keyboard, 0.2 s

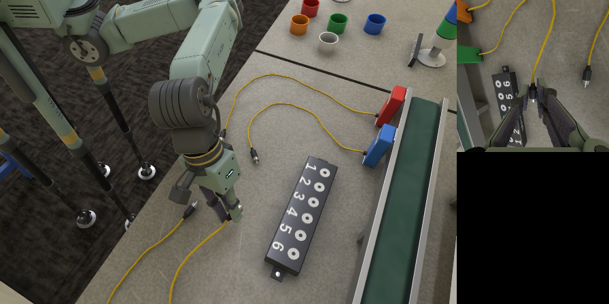R -5 545 228, 26 93 -26, -76 37 54, 14. Camera 634, -1 83 55, 100 1 0

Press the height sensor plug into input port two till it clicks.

> d11 r8 w6 k6 q6 l1 x14
